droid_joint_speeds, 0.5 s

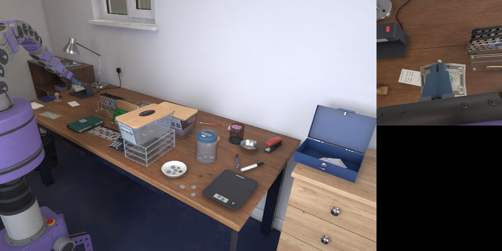R joints -34 23 -6 16 -65 8 -82, 677 418 200, 68 6 -73, 8 -100 0, 3. Torso joints 174. Base. Camera -307 -1229 746, 74 51 -45, 58 -82 1

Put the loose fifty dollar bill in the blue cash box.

[-0.11, -0.02, 0.29, -0.07, 0.43, 0.08, -0.72, 0.94, 0.000, 0.000, 0.000, 0.000]
